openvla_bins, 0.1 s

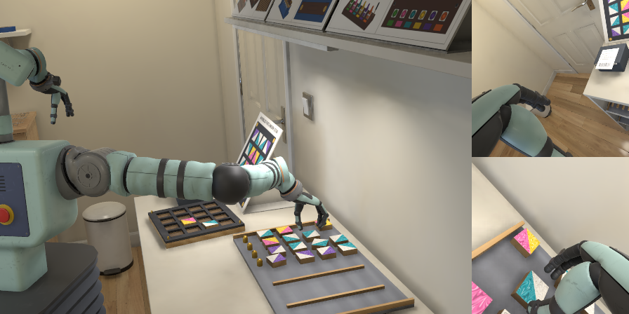R 209 192 1592, 8 95 30, 97 -14 20, 42, tips 12 12 105, 18 66 105, 3 66 105. L -519 -120 1684, 7 95 29, -24 30 -92, 81, tips 13 10 103, 18 -89 104, 3 -90 105. Base. Camera 717, -8 -95 -29

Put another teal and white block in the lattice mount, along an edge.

129 132 130 126 128 128 138 128 127 128 128 129 128 128 130 128 128 128 128 128 128 128 255 128 128 128 128 128 128 128 128 128 128 128 128
